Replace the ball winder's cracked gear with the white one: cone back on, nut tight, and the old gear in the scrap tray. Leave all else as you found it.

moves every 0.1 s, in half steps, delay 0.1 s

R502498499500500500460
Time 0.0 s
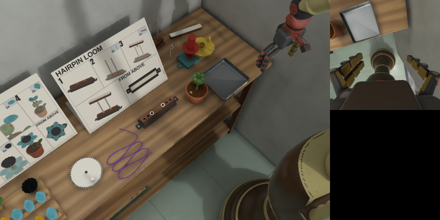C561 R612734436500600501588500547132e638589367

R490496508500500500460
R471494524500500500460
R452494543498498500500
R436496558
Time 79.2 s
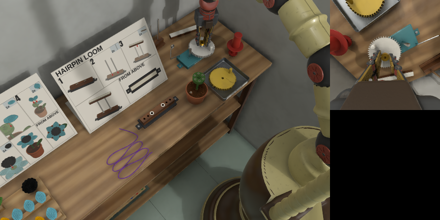C561 R548767491500600501402500480025e584635413

hold
R508506494
R508506492
hold
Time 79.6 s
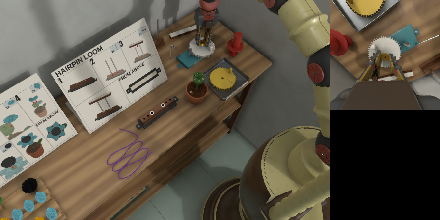C561 R548767491499600501402500480025e585635413

R506506491
hold
R503496497500500500500
R502500499501500502500
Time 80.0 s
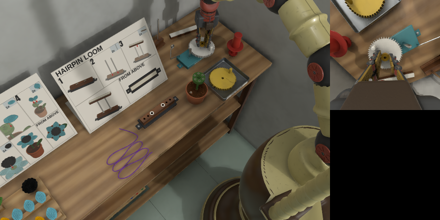C561 R549768491499600501402500480025e585634413

R502502499
R502502499501500502500
R500504500503500503500
R500506500
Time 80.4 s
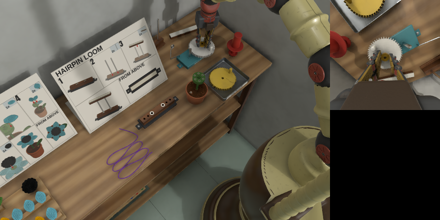C561 R549768491498600502402499480025e585634413

hold
R502506500502500500500
R502506499
hold
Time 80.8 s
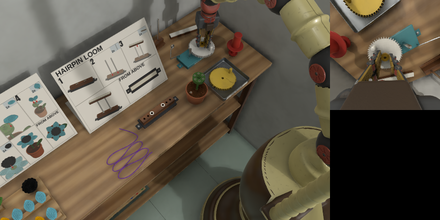C561 R549768491498600503402499480025e585634413

R502504499
R502496499
hold
hold
hold
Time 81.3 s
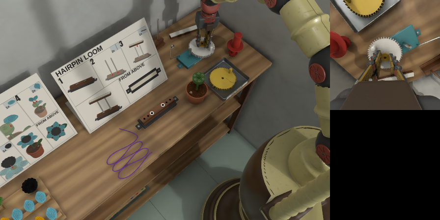C561 R549768491498600503402499480025e585634412

hold
R502496499500508500500
R500498500498550500500
R500498502494594499500
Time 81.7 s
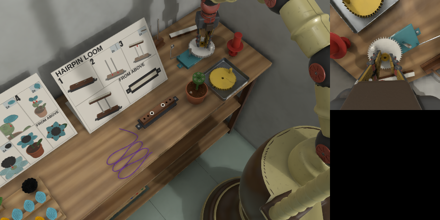C561 R549768491499600503400499495025e585634412

R500500502494616500500
R500500502496622499500
R501498502500622498500
R501498502500622498500
